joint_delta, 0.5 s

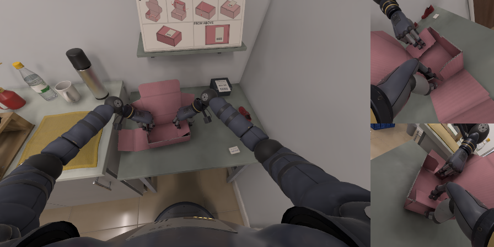R joints 42 15 -45 71 69 -73 -61, 550 -20 62, 4 3 -100, -3 100 2, 38, tips 17 21 124, 23 72 125, 6 76 125, -10 42 56, -22 42 51. L joints 43 35 -51 73 86 -68 -66, 548 173 44, 1 0 -100, -9 100 0, 0, tips 14 -37 124, 24 -50 126, 7 -49 124, -10 -43 56, -22 -42 51. Torso joints 770. Base. Head -3 54. Camera 122 -4 672, 59 -3 -81, -5 -100 0

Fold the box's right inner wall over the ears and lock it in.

R506500496492495490503485t502535488i499487496m499483494r500499501l501500501 L500498500495501500497500t501481493i497510496m499505497r500500500l501500500 B500500500 E499500
